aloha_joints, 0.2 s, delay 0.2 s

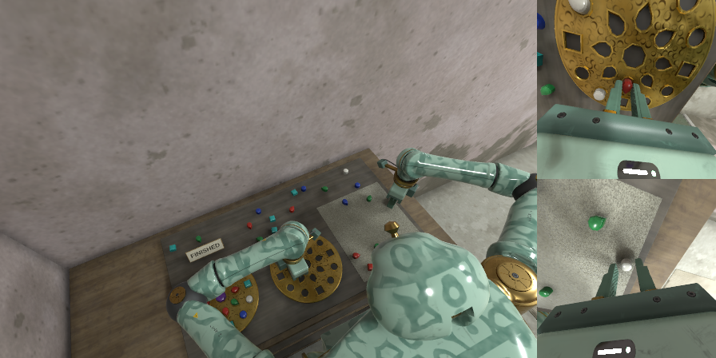R joints 98 69 -89 114 117 -103 47, 478 -335 37, 1 1 -100, 51 -86 0, 31. L joints 89 31 -80 125 122 -123 45, 408 92 44, 0 0 -100, -100 -1 0, 17. Torso joints 190. Base. Camera 130 231 928, 57 -19 -80, -40 -91 -6
[1.560, 0.545, -1.397, 2.182, 2.125, -2.139, 0.778, 0.15, 1.715, 1.200, -1.555, 1.997, 2.045, -1.794, 0.822, 0.28, 0.190, 0.000, 0.000, 0.000]

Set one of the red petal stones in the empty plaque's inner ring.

[1.552, 0.547, -1.398, 2.181, 2.115, -2.136, 0.776, 0.00, 1.704, 1.200, -1.556, 1.996, 2.032, -1.781, 0.815, 0.28, 0.190, 0.000, 0.000, 0.000]
